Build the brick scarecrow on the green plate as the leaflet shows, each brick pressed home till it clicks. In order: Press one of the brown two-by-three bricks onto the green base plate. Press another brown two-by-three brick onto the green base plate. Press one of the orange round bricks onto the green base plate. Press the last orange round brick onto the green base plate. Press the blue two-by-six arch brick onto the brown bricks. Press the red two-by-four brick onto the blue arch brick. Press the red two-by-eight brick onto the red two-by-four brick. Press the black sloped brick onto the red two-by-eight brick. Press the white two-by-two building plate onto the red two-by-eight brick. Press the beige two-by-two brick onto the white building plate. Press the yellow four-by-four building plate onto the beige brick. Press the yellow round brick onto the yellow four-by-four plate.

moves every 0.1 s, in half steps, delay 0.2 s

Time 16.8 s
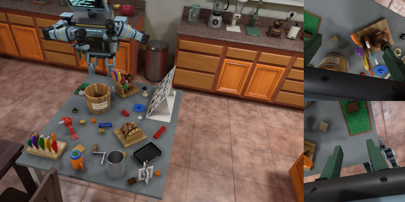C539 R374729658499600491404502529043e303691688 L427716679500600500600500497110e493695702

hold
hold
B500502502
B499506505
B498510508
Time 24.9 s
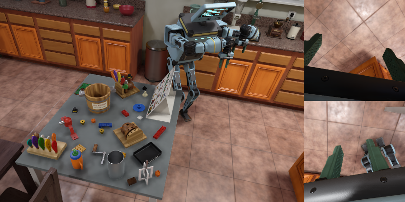C539 R665729658503600492401502485043e587690655 L703717699499600500592501540110e753695749

B518526501
B517525501
B516523501
B514521500
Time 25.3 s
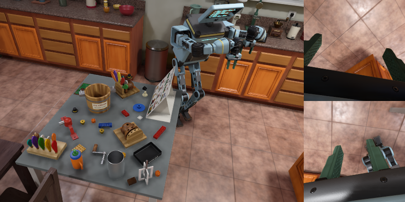C539 R679729655503600492401502485043e602690652 L718716697500600500592500540110e768695746

B513519500
B512517500
B511515501
B509513501
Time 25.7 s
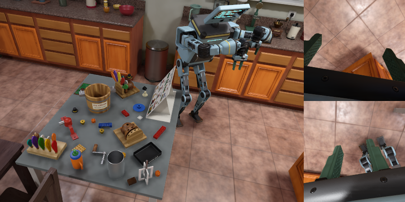C539 R691729653503600492401502485043e614690650 L729716695500600500592501540110e779695744

B508512500
B506510500
B505507500
B504505500
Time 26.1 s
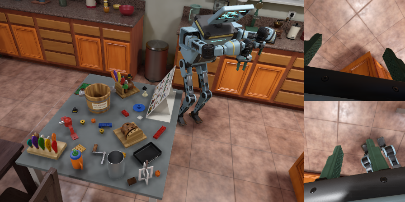C539 R698729651503600492401502485043e621690649 L737716693500600500592501540110e786695743

hold
B501501500
hold
hold
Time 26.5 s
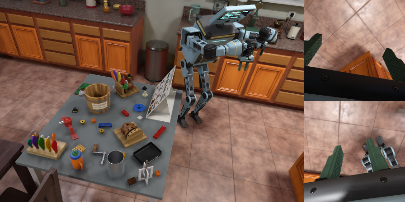C539 R701729651503600492401502485043e624690648 L740717693499600500592501540110e789695742

hold
B501501499
B505502497
B510503493
B515505489
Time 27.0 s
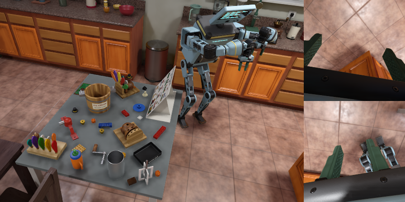C539 R701728651503600492401502485043e624690648 L740716692500600500592500540110e789695742

B520507486
B524509483
B528510480
B533511477
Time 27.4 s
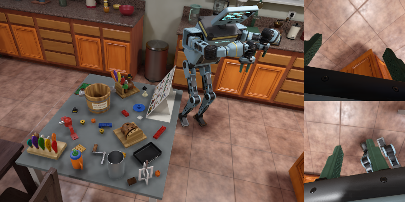C539 R702728643503600492401502489043e625690644 L742716684500600500593500537110e793695733

B538512473
B542514470
B545515468
B549516466
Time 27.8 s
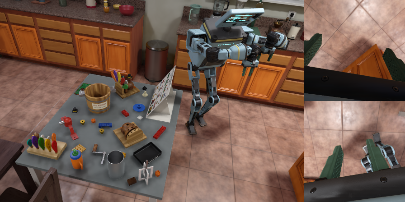C539 R703728628502600492400502496043e626690635 L746716665500600500596500529110e800695712

B552517463
B556518460
B559519458
B561520457
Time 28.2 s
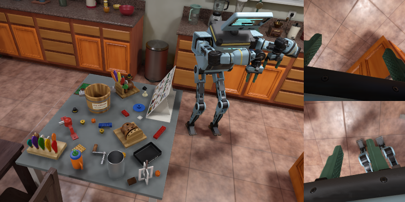C539 R703728605501600491400502507043e627690621 L750716638500600500598500519110e808695680

B563520455
B565520454
B567521453
B569522452
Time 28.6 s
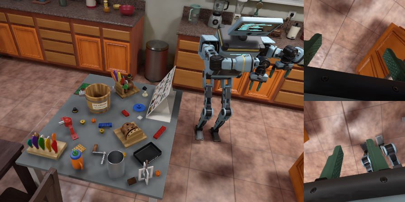C539 R699728578500600491402502520043e626690604 L750716603499600500600501506110e814695638

B570522451
B570522450
B571522450
B570522450
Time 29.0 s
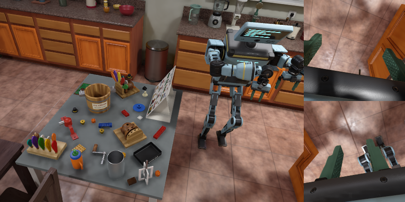C539 R691729547499600491406502534043e623690585 L745716565499600500600501491110e813695591

B570522450
B570521451
B569521452
B567521452
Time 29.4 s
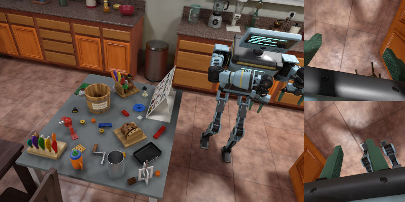C539 R678729519497600492413502548043e616690566 L734716528500600500597501476110e805695543

B565521453
B563520455
B561520457
B558519459
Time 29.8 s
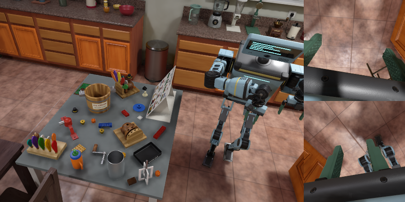C539 R661729493496600492420502561043e607690549 L718716495500600500592500462110e790695499

B555518461
B552517463
B548516466
B545515469
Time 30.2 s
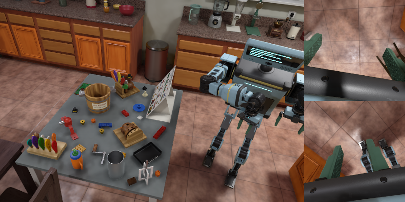C539 R644729474495600493429502570043e597690535 L701717468500600500587500451110e773695462

B541513471
B537512474
B532511477
B528510480
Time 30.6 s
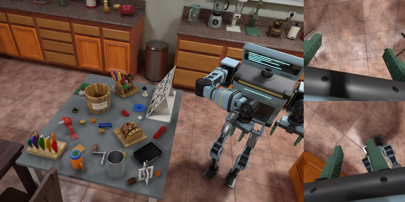C539 R630729460495600493436502576043e588690526 L686717449500600500582501443110e756695435

B523508483
B519507486
B514505490
B509503493
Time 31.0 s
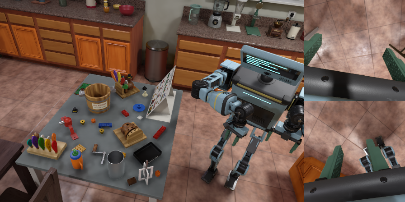C539 R621729453494600494440502580043e582690520 L676717438500600500578501438110e744695420

B504501497
hold
hold
hold
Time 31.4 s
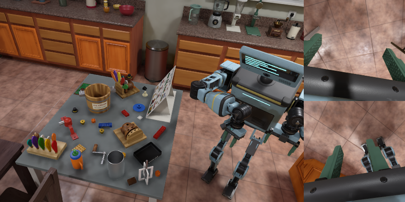C539 R618729451494600494441502581043e580690518 L672717435500600500577500437110e739695414

hold
hold
B503501498
B508502494
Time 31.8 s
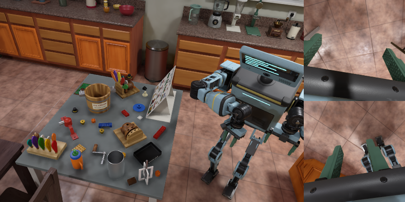C539 R618729451494600494441502581043e580690518 L673716436500600500577500437110e739695414

B516504488
B525507481
B533509476
B540510471
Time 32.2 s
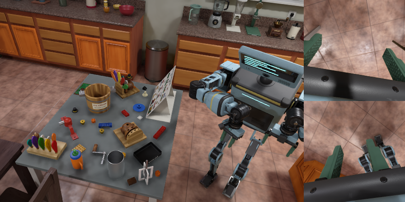C539 R614728449494600494443502582043e578690517 L668716432499600500576500435110e735695410

B546511466
B551513461
B556514458
B560515455
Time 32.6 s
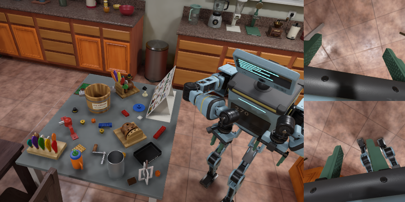C539 R596728440493600494452502587043e568690512 L649716418500600500569500428110e716695392

B564515453
B567515451
B568516449
B568516449
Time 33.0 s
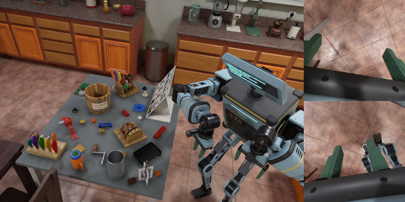C539 R569728430493600495464502593043e552690506 L618716401500600500559501419110e682695367

B568516449
B567516451
B564515452
B561514455
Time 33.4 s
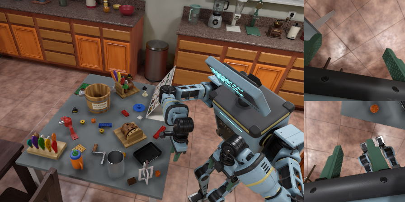C539 R538728424492600497479502598043e533690502 L582716388500600500545501411110e639695344

B557514458
B552513461
B546511465
B540510470
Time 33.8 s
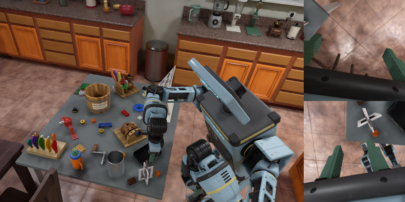C539 R510729423492600498493502600043e515690500 L548717381500600500533500406110e598695329

B533509475
B525507481
B518505486
B510503492
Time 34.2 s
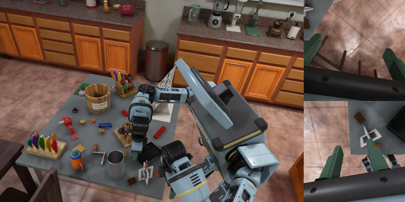C539 R492729424492600498501502600043e503690501 L526717379500600500524500403110e570695323

hold
hold
R522506503500500500500
R540518503500500498500
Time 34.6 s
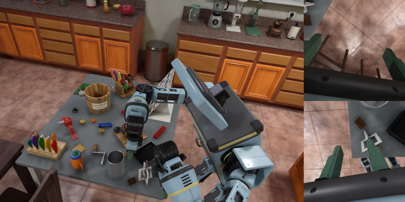C539 R488729425492600499503502600043e499690501 L522717379500600500522500403110e561695321

R560532506
R578544508501500496500
R588552510501500496500
R590556508501500496500e498528502
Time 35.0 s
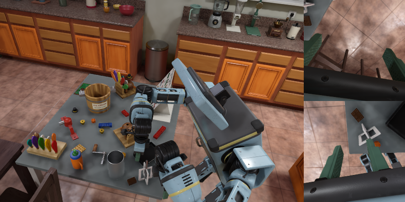C539 R499734426493600499503501600043e499693502 L522717379500600501522501403110e562695321

R587562507501500496500e499530496
R584568509501500494500e502538492
R580570508e502544490
R576574507499500496500e503546488
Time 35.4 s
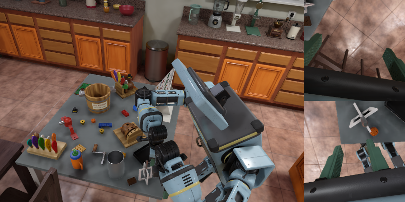C539 R518747428495600500503500600043e499699502 L522716379500600500522500403110e562695321

R570578506501500494500
R562574506501500496500
R548560505
R534542504500500498500 L500502502500500500472
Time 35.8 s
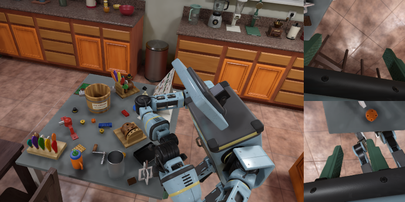C539 R534763430499600500504500600043e500709499 L522716379500600500522500403110e562695321

R518522502 L491512512500498498500e495496503
L482528525503494497500e490486510
L470544542506492493500e482478516
L463556553506490491500e469480528
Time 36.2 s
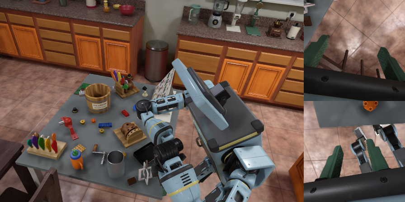C539 R540771431500600501504499600043e501716497 L521718381501600501524501403083e561694322

L458564558506488491500e459500534
L457568562506486491500e451518542
L457572564506486491500
L457572562506488491500
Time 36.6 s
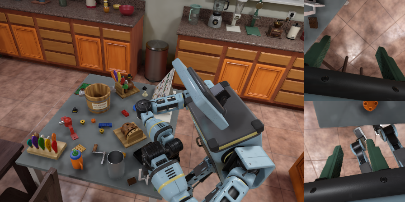C539 R540771431500600501504499600043e501716497 L513731392507600505532503405082e555692327

L458574560507488489500
L458572560505486489500
L460574559505486489500
L460576557504488491500
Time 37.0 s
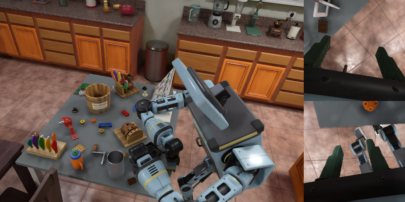C539 R540771431500600501504499600043e501716497 L503747406515598510541503409082e544699338

L461578555504488491500
L463578553505488489500
L467580548505488489500
L472578541504488491500
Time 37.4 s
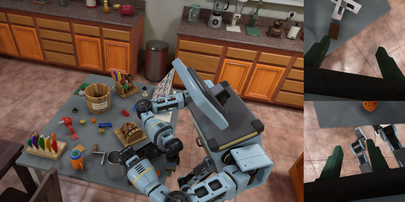C539 R540771431500600501504499600043e501716497 L495764418522596515550502413082e536709351

L484566525504490493500
L493548511501494496500
L497524503
hold
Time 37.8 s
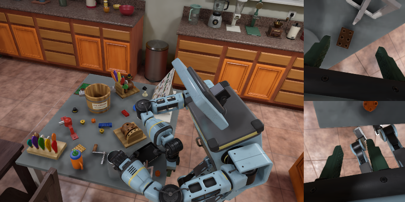C539 R540771431500600501504500600043e501716497 L490779425528594519557500418082e533719364

L500500500
hold
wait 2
R498500500 L498498500
hold
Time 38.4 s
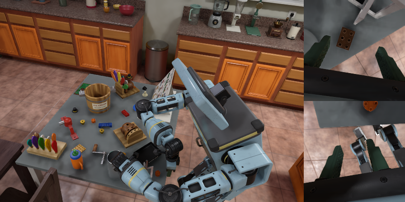C539 R540771431500600500504500600043e501716497 L490781426528594519557500418082e533721365

hold
hold
L503518503
L506538508
L506556508
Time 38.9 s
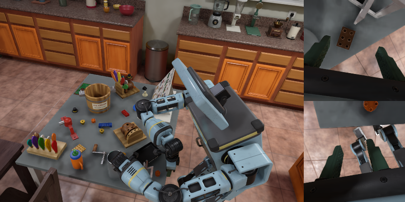C539 R540771430500600500504500600043e501716497 L490781426528594519557500418082e533720365

L505562505502498500500
L503554503
L502538500500500500500
L500520500
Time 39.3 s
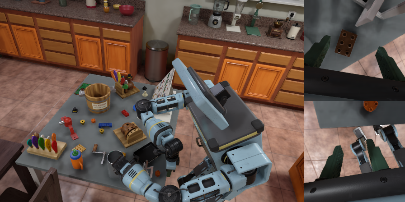C539 R540771431500600500504500600043e501716497 L491792427527594519557500418082e534726367

hold
hold
L500500500500500500460
L500500500500500500460
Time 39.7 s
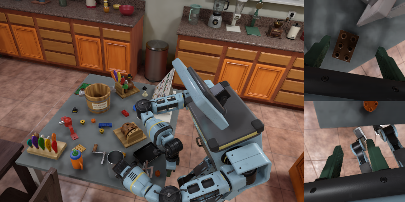C539 R540771431500600500504500600043e501716497 L491797427528594519557500418082e534729368

L500500500500500500460
L500498500500500500460
L500498500500500500460
L500500500500500500465
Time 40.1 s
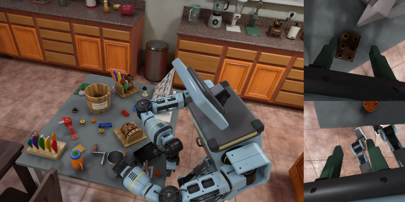C539 R540771430500600500504500600043e501716497 L491797427527594519557500418050e534729368

hold
hold
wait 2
R493506513499496504505 L500480500
R484512527498492510500 L499458496497500503500e494470482
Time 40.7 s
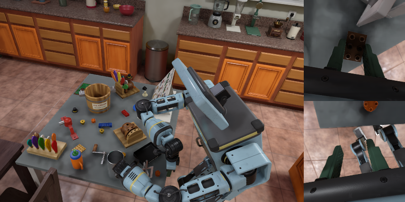C539 R540771430500600500504500600043e501716497 L491797427527594519557500418031e534729368

R476518542498490516500 L494434480491500510500
R472524551499486522500 L490420463488500518500
R470532549499484524500 L486416444485500521500
R475538539499486524500 L486426427485500519500
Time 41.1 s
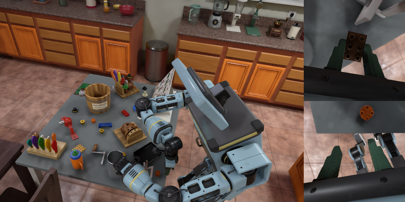C539 R537773436493600499499501600048e500716502 L491789425524596517557500418031e534723364

R484538525500490518500e500504510 L485446412485500519500
R491530510502492511500 L484466408485500519500
R498516502 L487484423488500516500e523474454
R500506500500500502500 L490494444491500510500
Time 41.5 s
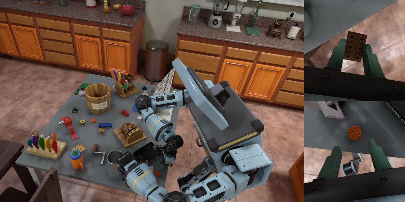C539 R531781444477597497488501599048e500716509 L487773410508599506557500418031e537713351

L494498472
hold
L500500500
hold
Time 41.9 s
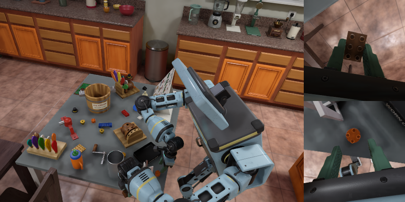C539 R531783445474597496487500599048e500717508 L485771398500600500557500418031e540709344

R498502500
R490510498502506500500
R482524498502514498500
R482542496500514498500
R484552496500510500500
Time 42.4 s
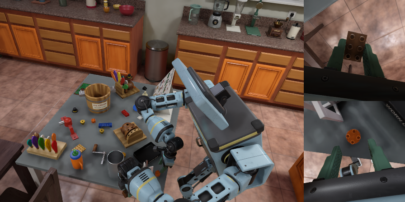C539 R530784444474597497489500599048e500717508 L485771398500600500557500418031e540709344

R492548500
R498536502500502500500
R500518500
R500506500
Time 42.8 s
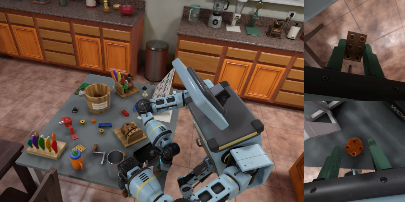C539 R527794444475597500496499600048e502724508 L485771398500600500557500418031e540709344

hold
R500500500500500500460
R500500500500500500460
R500500500500500500460
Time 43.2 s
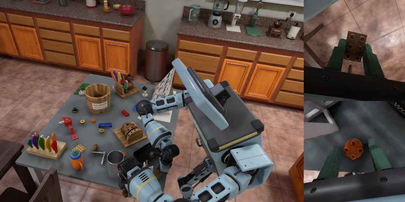C539 R527796444475597500497499600048e502725508 L485771398500600500557500418031e540709344

R500500500500500500469
hold
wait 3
R500478500498502500500e496484501
R500454502498506498500e490472506
